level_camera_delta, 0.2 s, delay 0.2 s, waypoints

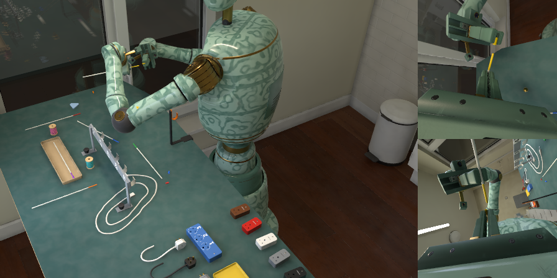R -242 1091 1806, 2 -21 -98, 21 96 -20, 5. L -316 1105 1789, 12 71 69, 19 67 -72, 3. Base. Camera 1359, 2 64 77, 100 -3 0

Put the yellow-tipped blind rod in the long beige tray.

R494507501501502497495 L500500500500500500497 B500500499
